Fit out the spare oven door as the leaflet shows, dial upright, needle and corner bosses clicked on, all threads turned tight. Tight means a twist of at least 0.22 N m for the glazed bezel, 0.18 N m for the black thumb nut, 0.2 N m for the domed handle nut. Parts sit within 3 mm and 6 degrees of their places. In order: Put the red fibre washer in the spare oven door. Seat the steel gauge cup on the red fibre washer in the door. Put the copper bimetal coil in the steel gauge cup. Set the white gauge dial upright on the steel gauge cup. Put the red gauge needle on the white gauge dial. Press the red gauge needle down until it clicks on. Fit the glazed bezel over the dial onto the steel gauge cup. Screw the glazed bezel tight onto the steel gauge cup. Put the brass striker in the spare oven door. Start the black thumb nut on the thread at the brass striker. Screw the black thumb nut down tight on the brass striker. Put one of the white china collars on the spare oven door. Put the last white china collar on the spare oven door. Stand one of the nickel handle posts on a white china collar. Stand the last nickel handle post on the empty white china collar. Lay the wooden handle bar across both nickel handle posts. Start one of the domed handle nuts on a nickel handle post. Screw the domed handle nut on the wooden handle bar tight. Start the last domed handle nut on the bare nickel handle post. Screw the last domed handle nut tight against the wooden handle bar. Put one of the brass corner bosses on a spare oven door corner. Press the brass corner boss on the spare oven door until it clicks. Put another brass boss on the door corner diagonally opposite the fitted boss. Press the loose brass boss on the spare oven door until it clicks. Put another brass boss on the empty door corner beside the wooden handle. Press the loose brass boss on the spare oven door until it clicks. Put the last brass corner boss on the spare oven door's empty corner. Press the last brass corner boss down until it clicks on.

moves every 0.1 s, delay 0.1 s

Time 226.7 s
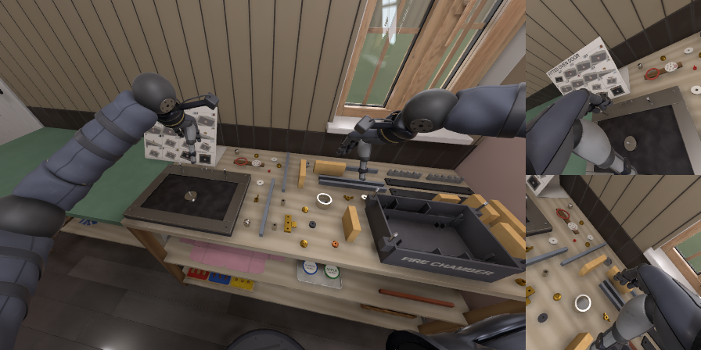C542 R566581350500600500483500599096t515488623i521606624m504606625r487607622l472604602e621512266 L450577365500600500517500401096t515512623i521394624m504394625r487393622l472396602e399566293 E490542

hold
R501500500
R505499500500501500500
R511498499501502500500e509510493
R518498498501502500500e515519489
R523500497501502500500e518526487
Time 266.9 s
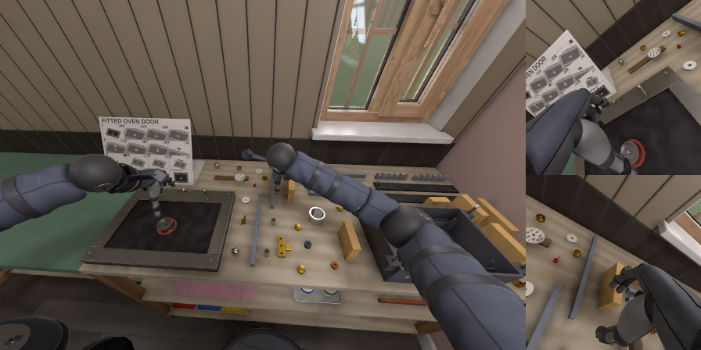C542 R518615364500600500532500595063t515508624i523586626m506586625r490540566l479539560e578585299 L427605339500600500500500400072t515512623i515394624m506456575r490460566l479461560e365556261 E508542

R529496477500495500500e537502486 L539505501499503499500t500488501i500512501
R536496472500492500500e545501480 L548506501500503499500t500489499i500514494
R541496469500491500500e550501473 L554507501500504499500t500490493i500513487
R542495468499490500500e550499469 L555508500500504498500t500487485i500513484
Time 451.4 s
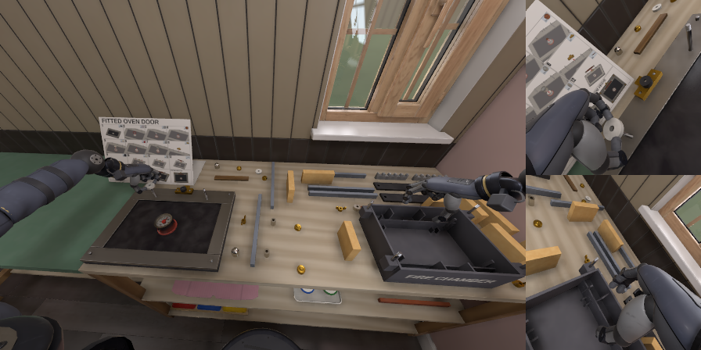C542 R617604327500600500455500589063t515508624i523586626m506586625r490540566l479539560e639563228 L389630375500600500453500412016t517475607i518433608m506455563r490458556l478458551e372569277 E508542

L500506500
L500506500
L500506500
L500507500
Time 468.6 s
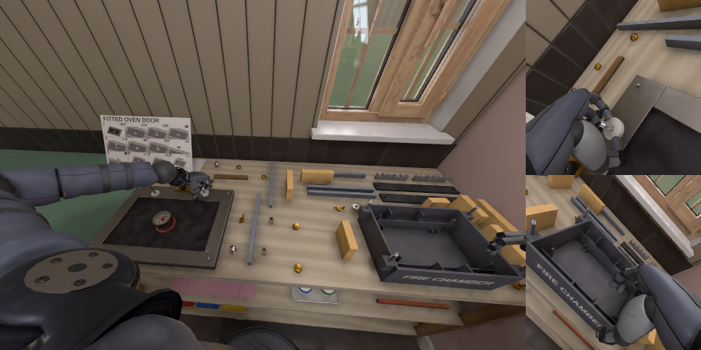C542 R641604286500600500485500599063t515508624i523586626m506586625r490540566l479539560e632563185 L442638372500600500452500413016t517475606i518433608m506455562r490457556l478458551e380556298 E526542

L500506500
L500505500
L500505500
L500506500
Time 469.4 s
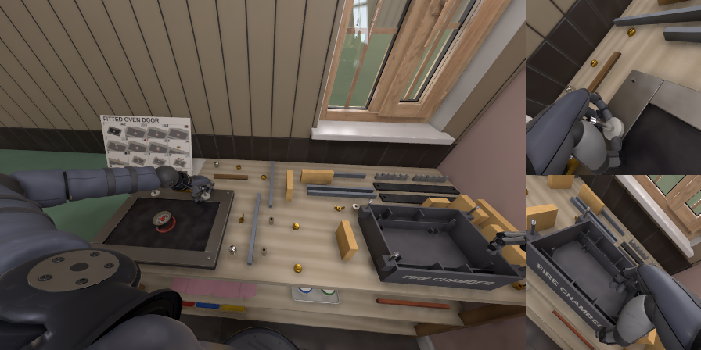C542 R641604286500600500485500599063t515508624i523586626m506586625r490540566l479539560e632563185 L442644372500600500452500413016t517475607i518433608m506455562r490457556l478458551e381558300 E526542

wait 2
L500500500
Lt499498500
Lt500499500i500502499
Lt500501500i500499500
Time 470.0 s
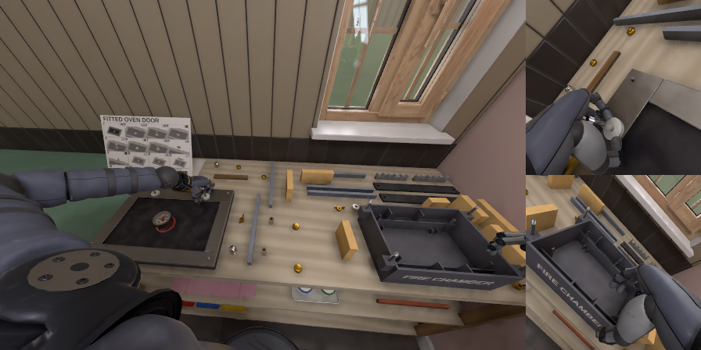C542 R641604286500600500485500599063t515508624i523586626m506586625r490540566l479539560e632563185 L442644372500600500452500413016t517475607i518433608m506455562r490457556l478458551e381558300 E526542

Lt500502499i500498500
Lt500504500i500497500
Lt500505500i500496500
Lt499505500i499494500m500500502r500501502l500501501
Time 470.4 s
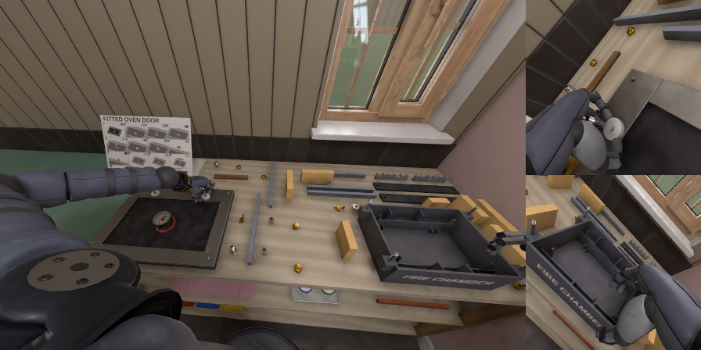C542 R641604286500600500485500599063t515508624i523586626m506586625r490540566l479539560e632563185 L442644372500600500452500413021t517478607i517430608m506455562r490457556l478458551e381558300 E526542

Lm500502509r500502506l501502505
Lm500501508r500501505l500501504
Lm500500511r500501503l500501503
L500499500m500500508r500502503l500500502
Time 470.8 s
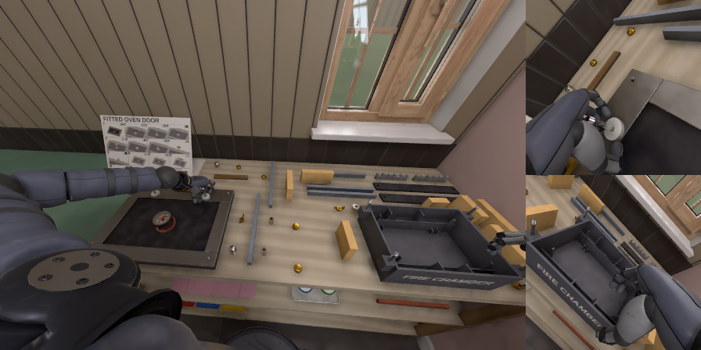C542 R641604286500600500485500599063t515508624i523586626m506586625r490540566l479539560e632563185 L442644372500600500452500413027t516482606i516425608m506457569r490459561l479460555e381558300 E526542

L499492500m500500503r500502504
L499482501m500500499r500501503l500500502
L499473501
L500469500r500499501l500500502
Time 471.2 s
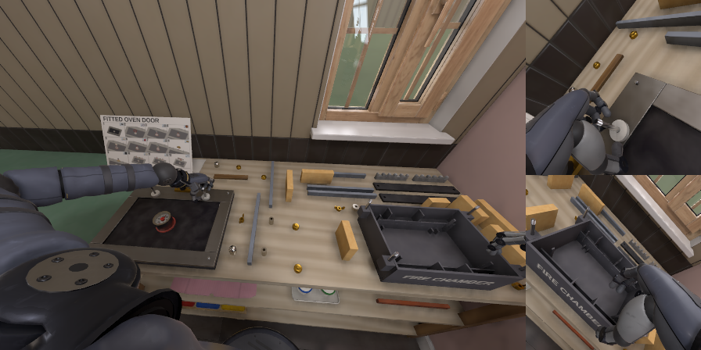C542 R641604286500600500485500599063t515508624i523586626m506586625r490540566l479539560e632563185 L442639373500600500452500413027t516482606i516424608m506456575r490461565l478460557e380557299 E526542

L500472500r500499501
L500478500r500499501l501500501
L500487500
Ll501501501
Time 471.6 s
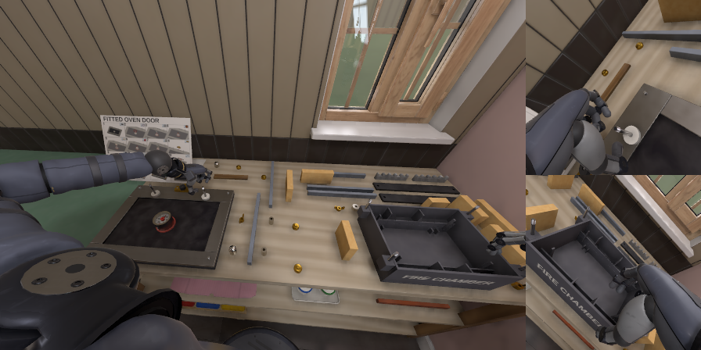C542 R641604286500600500485500599063t515508624i523586626m506586625r490540566l479539560e632563185 L441628373500600500452500413027t516482606i516424608m506456574r490460566l478460559e379553296 E526542

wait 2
Lt500500501i500499501
Lt501503507i500494509m500500509
Lt502512515i502483516m499492530
Lt501523515i503478514m499464546
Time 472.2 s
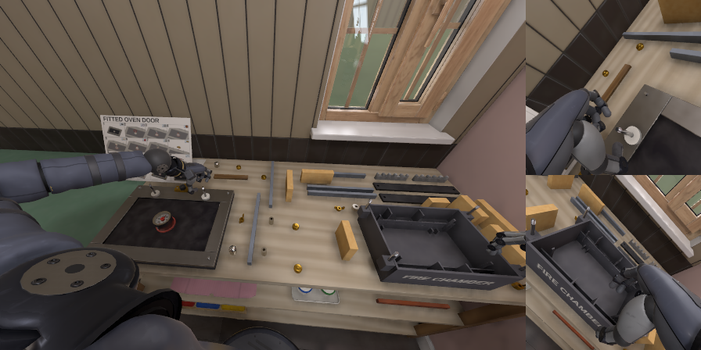C542 R641604286500600500485500599063t515508624i523586626m506586625r490540566l479539560e632563185 L441627373500600500452500413029t516483609i516422611m506457577r490460566l479461560e379553295 E526542

Lt499525509i505482507m501440539
Lt500518502i506491502m501452519
Lt498508499i504494499m501470502
hold
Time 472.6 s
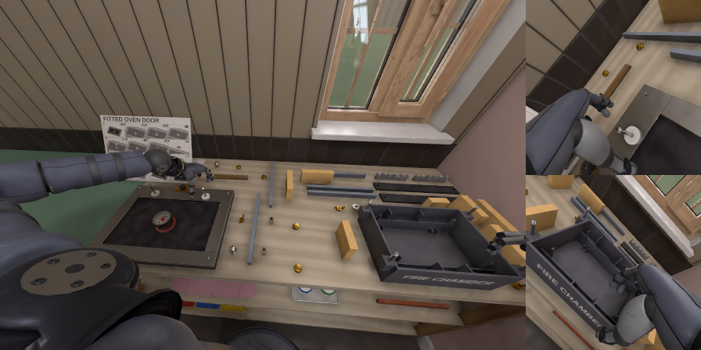C542 R641604286500600500485500599063t515508624i523586626m506586625r490540566l479539560e632563185 L441627373500600500452500413094t517510624i521397625m506404626r490460566l479461560e379553295 E526542

Li501497499
hold
hold
hold
L502490499t500489501i500506501m500507500
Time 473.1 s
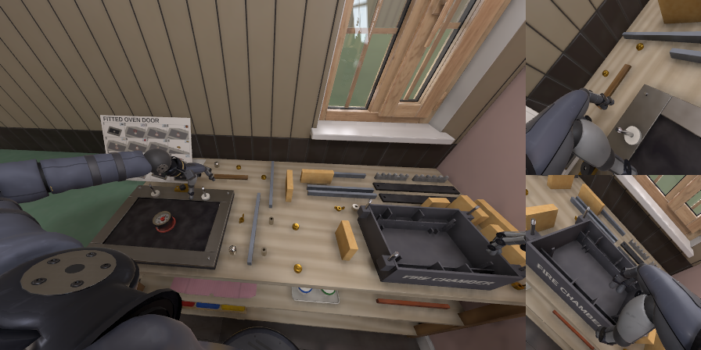C542 R641604286500600500485500599063t515508624i523586626m506586625r490540566l479539560e632563185 L441627373500600500452500413096t515512623i524395624m506394625r490460566l479461560e379553295 E526542

L506481497500501500500t500483501i500512501m500513500
L520481492500503500500t500485501i500511501m500513501
L535488487500505500500t500487500i500507498m500513500
L544495484500506500500t500486500i500508499m500512500
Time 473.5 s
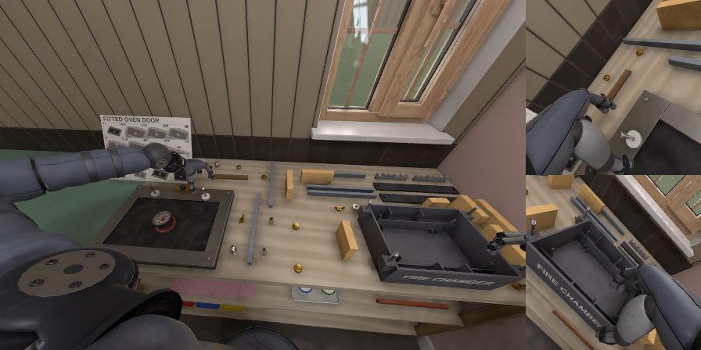C542 R641604286500600500485500599063t515508624i523586626m506586625r490540566l479539560e632563185 L443622372500600500451500413080t515499624i524405627m506403625r490460566l479461560e379552295 E526542

L547500482500507500500t500486500i500510500m500512500
L548503481500508500500t500488500i500513500m500512500
L548504481500509500500t500498500i500512500m500512500e515518524
L548506481500509500500t500499500i500511500m500505500e518518525
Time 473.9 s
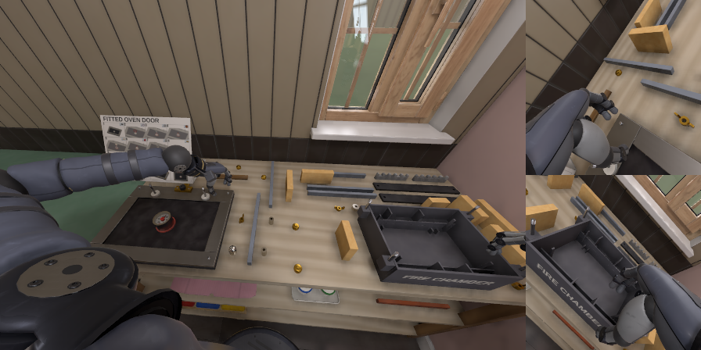C542 R641604286500600500485500599063t515508624i523586626m506586625r490540566l479539560e632563185 L465621363500600500441500419047t515481624i524418626m506420625r490460566l479461560e382559302 E526542

L548506482500509500500t500498500i500505500m500504500e522517527
L547508481500509500500i500503500
L547508482500508499500t500498500i500502500
L547511481499508499500t501488497i499508498m500507498r500500498l500500498
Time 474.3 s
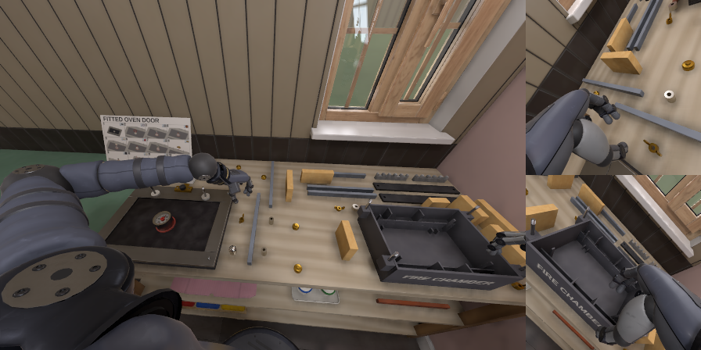C542 R641604286500600500485500599063t515508624i523586626m506586625r490540566l479539560e632563185 L485624355499600500431500428036t515479624i524428625m506428625r490460566l479461560e392566313 E526542

L546512482500508500500t500496499i500503499m500502499r499500500l500500499
L540515484500506500500t499502500i500498500m500499500r500500501l500500501
L532517487500505500500r500500501l500500501
L520518492m500498501
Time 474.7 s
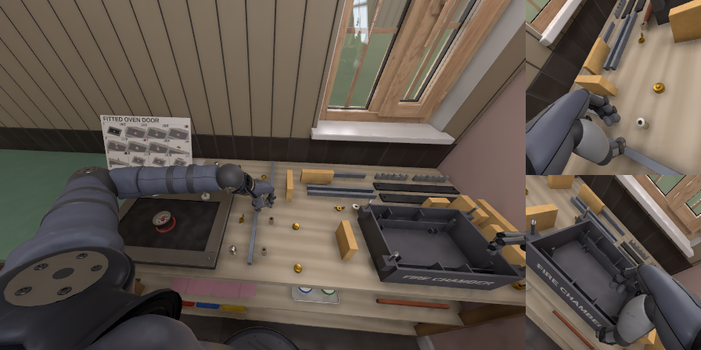C542 R641604286500600500485500599063t515508624i523586626m506586625r490540566l479539560e632563185 L504629347500600500423500436028t516474623i523432625m506431624r490460566l479461559e405576323 E526542

L509517496
L502511498
hold
hold
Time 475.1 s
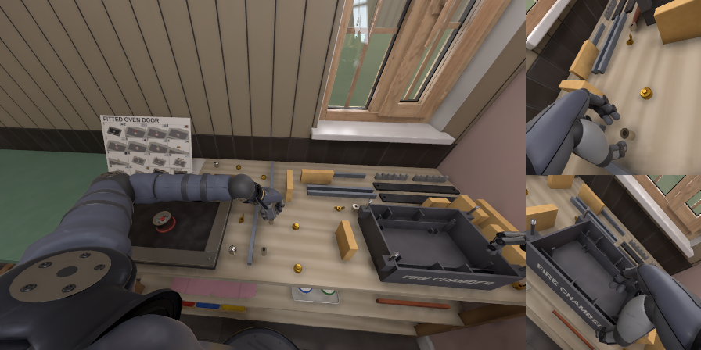C542 R641604286500600500485500599063t515508624i523586626m506586625r490540566l479539560e632563185 L510636345500600500422500438034t515478624i523429625m506429625r490460566l479461560e410581325 E526542

hold
L500510501
L500520501
L500523500500501500500
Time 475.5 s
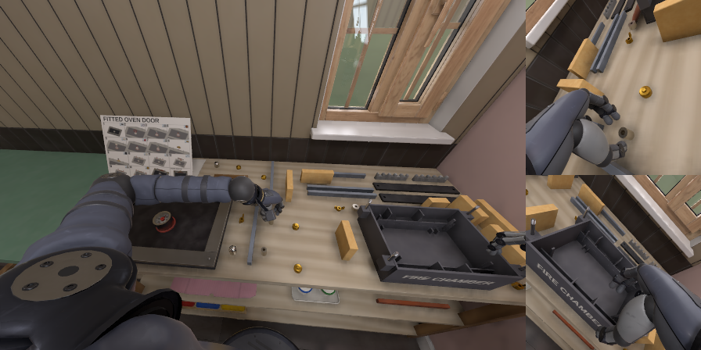C542 R641604286500600500485500599063t515508624i523586626m506586625r490540566l479539560e632563185 L510639345500600500422500437034t515478624i523429625m506429625r490460566l479461560e410582325 E526542

L500519499
L500511499
L500504500
hold
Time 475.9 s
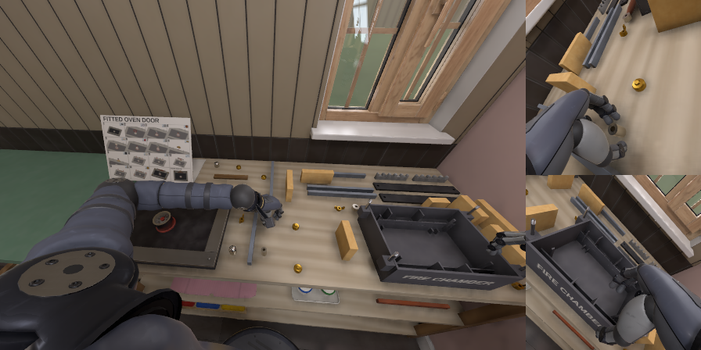C542 R641604286500600500485500599063t515508624i523586626m506586625r490540566l479539560e632563185 L510645345500600500421500438034t515478624i523429625m506429625r490460566l479461560e411585323 E526542

hold
Lt500497500i500503500m500504500
Lt500496500i500504500m500505500
Lm500505500
Lt500497500i500504500m500505500
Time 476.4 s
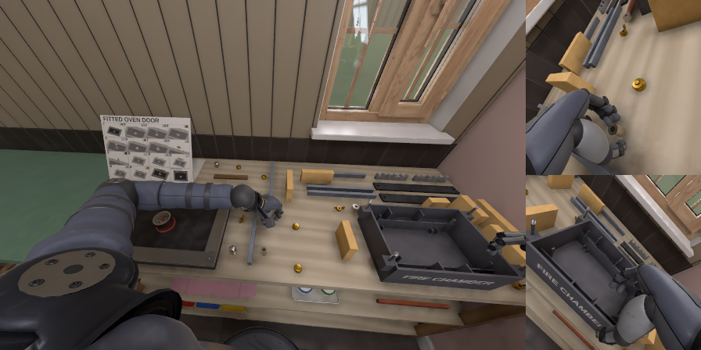C542 R641604286500600500485500599063t515508624i523586626m506586625r490540566l479539560e632563185 L510645345500600500421500438028t515475624i523432625m506433625r490460566l479461560e411585323 E526542

Lt500497500i500504500m500505500
Li500504500m500505500
Lt500497500i500504500m500505500
Lt500497500i500504500m500505500
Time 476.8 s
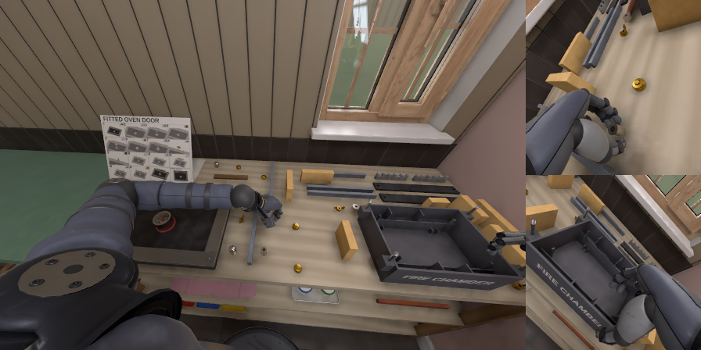C542 R641604286500600500485500599063t515508624i523586626m506586625r490540566l479539560e632563185 L510645345500600500421500438020t515472624i523437625m506439625r490460566l479461560e411585323 E526542

Lt500497500i500504500m500505500
Lt500496500i500504500m500505500
Lt500501500i500504500m501500500
Lt500499500i500501500m500501499
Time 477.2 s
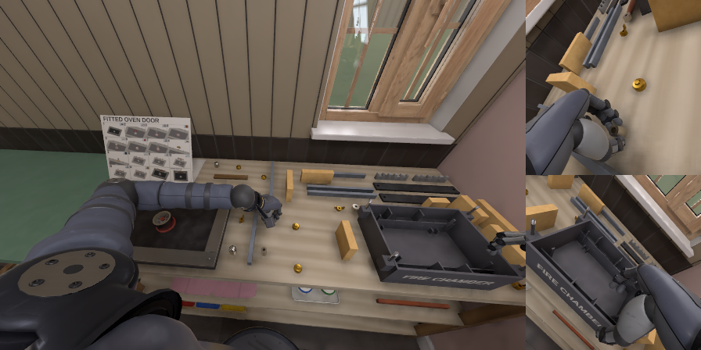C542 R641604286500600500485500599063t515508624i523586626m506586625r490540566l479539560e632563185 L510645345500600500421500438013t515470624i523440625m506443626r490460566l479461560e411585323 E526542

Lt500494498i500501499m500503498r500500499l500500499
Lt501488497i499503499m499506498r500500497l501500497
hold
Li499504499m500505498r500500497l501499497
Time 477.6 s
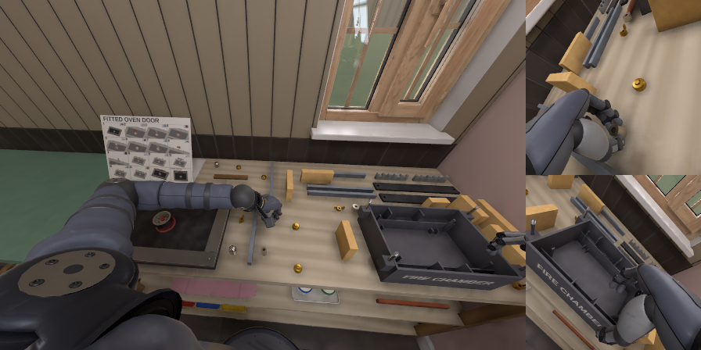C542 R641604286500600500485500599063t515508624i523586626m506586625r490540566l479539560e632563185 L510645345500600500421500438011t515469624i524441625m506444625r490460564l479461558e411585323 E526542

L500498500i499505498r500500497l501500497
L498490501r500500497l500500498
L494480502r500500497l500500498
L481474507
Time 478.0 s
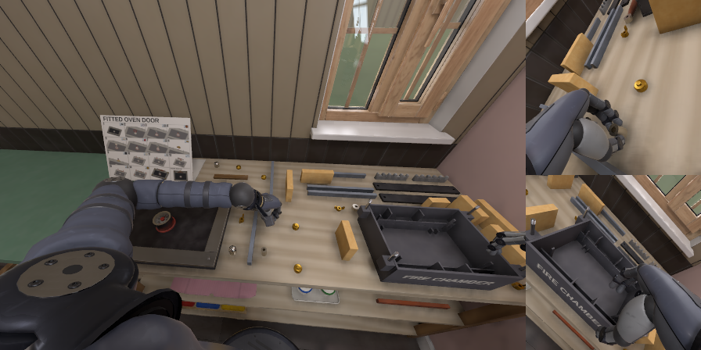C542 R641604286500600500485500599063t515508624i523586626m506586625r490540566l479539560e632563185 L510644345500600500421500438011t515469624i523441625m506444625r490460561l479461555e410584323 E526542

L469473512r500499497l500499498e472472490
L460475516l500499498e467469484
L456478517t500489497i499506498m499506497e467471479
L454480517t501487496r500499499l500499499
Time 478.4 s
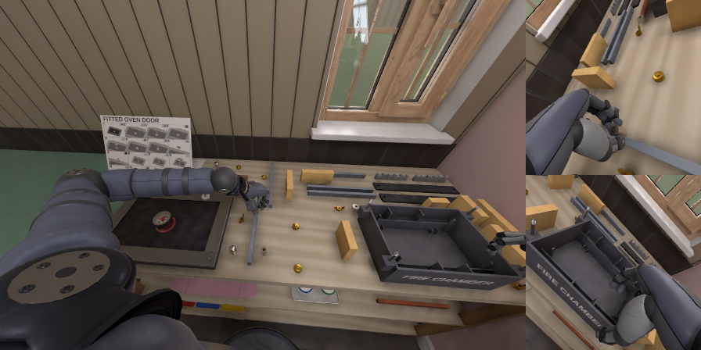C542 R641604286500600500485500599063t515508624i523586626m506586625r490540566l479539560e632563185 L498633350500600500421500438011t516469624i523441625m506444625r490459558l479460552e400574320 E526542

L454482518i499507498l500499499
L454483518r499499499
L454483518t500492498i499505498m500504498r499499499
L453484518
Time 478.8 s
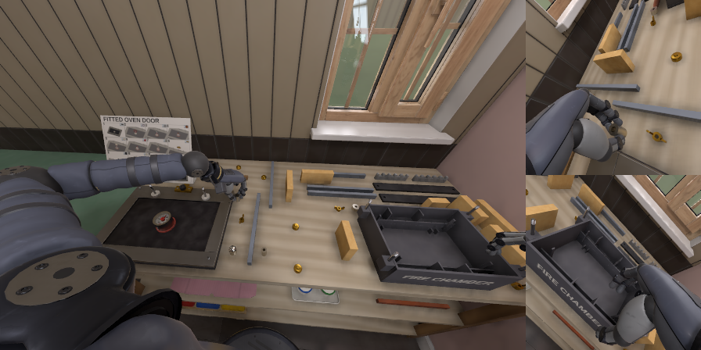C542 R641604286500600500485500599063t515508624i523586626m506586625r490540566l479539560e632563185 L476624359500600500421500438010t516468624i523441625m506445625r490458557l478459551e388563309 E526542

L453485518r500499499
L453487518t500491498
L454488518
L457493516
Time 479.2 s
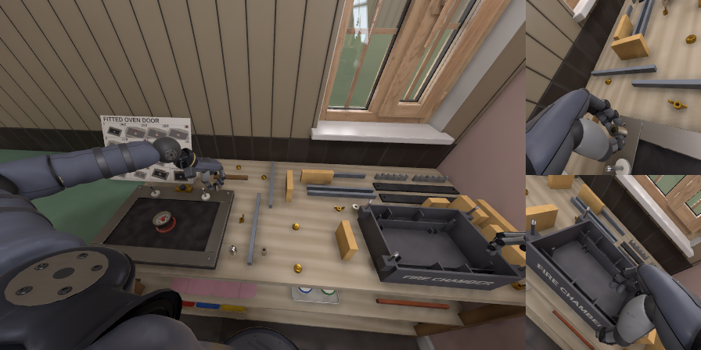C542 R641604286500600500485500599063t515508624i523586626m506586625r490540566l479539560e632563185 L456618367500600500422500438011t515469624i523441625m506445625r490457556l478458551e381556299 E526542

L463500514
L476509509
L488514505
L496510501
